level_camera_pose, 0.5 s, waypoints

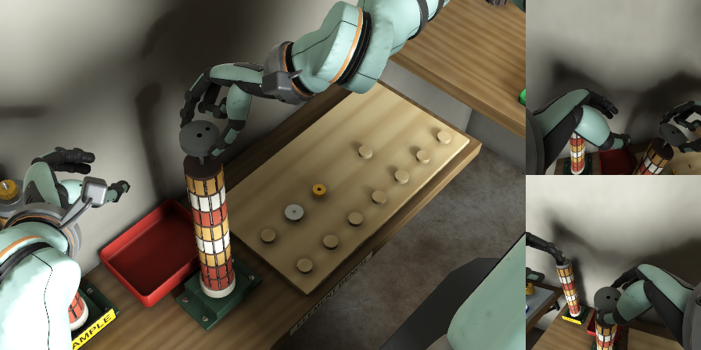R -78 593 521, -51 77 -39, -62 0 79, 25, tips 12 13 104, 13 65 105, 6 37 53. L -175 568 447, 51 57 64, 78 1 -63, 40, tips 13 -13 104, 18 -65 105, 4 -66 105. Base. Camera 949, -1 79 62, 100 2 0
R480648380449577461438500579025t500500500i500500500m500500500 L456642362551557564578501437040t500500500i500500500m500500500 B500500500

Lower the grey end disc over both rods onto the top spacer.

R480651380450577460437500578010t501517497i501483497 Lt500501499
